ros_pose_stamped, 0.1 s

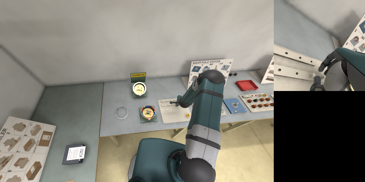R 587 -53 842, 0 0 -100, 99 -13 0, 7, tips 18 31 106, 18 63 108, 6 43 74. Base. Head 14 55. Camera 10 190 1758, 56 14 -82, 24 -97 0
pose: {position: {x: 0.5869, y: -0.0529, z: 0.8422}, orientation: {x: -0.750, y: -0.661, z: 0.002, w: 0.001}}
gripper: {position: 0.0065}
thumb: {thumb_x: 0.0176, thumb_y: 0.0314, thumb_z: 0.1062}
index: {index_x: 0.0179, index_y: 0.0625, index_z: 0.1078}
middle: {middle_x: 0.0065, middle_y: 0.0434, middle_z: 0.0743}
base: {forward: 0.0000, left: 0.0000, turn_left: 0.000}
head: {pan: 0.244, tilt: 0.959}

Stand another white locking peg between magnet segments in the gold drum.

pose: {position: {x: 0.5866, y: -0.0543, z: 0.8408}, orientation: {x: -0.752, y: -0.659, z: -0.002, w: 0.000}}
gripper: {position: 0.0067}
thumb: {thumb_x: 0.0176, thumb_y: 0.0318, thumb_z: 0.1063}
index: {index_x: 0.0179, index_y: 0.0626, index_z: 0.1077}
middle: {middle_x: 0.0065, middle_y: 0.0438, middle_z: 0.0737}
